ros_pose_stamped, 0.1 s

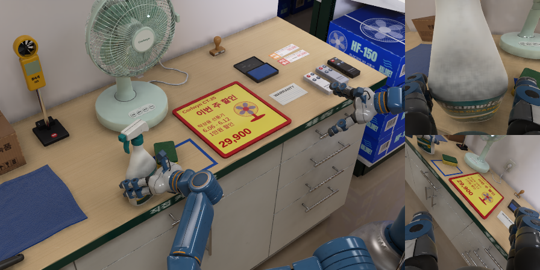R 423 -244 1099, 78 44 -45, 61 -69 38, 115, tips 0 -72 116, 15 70 117, -15 70 117. L 627 288 1002, 91 29 -31, 30 -95 0, 115, tips 0 76 113, 15 -74 115, -15 -74 115. Camera -249 735 1995, 60 -45 -66, -60 -80 -1
right_pose: {position: {x: 0.4226, y: -0.2437, z: 1.0995}, orientation: {x: -0.755, y: -0.391, z: -0.526, w: 0.021}}
right_gripper: {position: 0.1146}
right_thumb: {thumb_x: 0.0000, thumb_y: -0.0716, thumb_z: 0.1158}
right_index: {index_x: 0.0153, index_y: 0.0704, index_z: 0.1174}
right_middle: {middle_x: -0.0153, middle_y: 0.0704, middle_z: 0.1174}
left_pose: {position: {x: 0.6272, y: 0.2880, z: 1.0015}, orientation: {x: -0.799, y: -0.125, z: -0.581, w: 0.089}}
left_gripper: {position: 0.1146}
left_thumb: {thumb_x: 0.0000, thumb_y: 0.0756, thumb_z: 0.1134}
left_index: {index_x: 0.0152, index_y: -0.0743, index_z: 0.1150}
left_middle: {middle_x: -0.0152, middle_y: -0.0743, middle_z: 0.1150}

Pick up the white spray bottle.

right_pose: {position: {x: 0.4225, y: -0.2437, z: 1.0996}, orientation: {x: -0.755, y: -0.391, z: -0.526, w: 0.021}}
left_pose: {position: {x: 0.6272, y: 0.2880, z: 1.0016}, orientation: {x: -0.799, y: -0.125, z: -0.581, w: 0.089}}
left_thumb: {thumb_x: 0.0000, thumb_y: 0.0684, thumb_z: 0.1156}
left_index: {index_x: 0.0152, index_y: -0.0699, index_z: 0.1171}
left_middle: {middle_x: -0.0152, middle_y: -0.0699, middle_z: 0.1171}
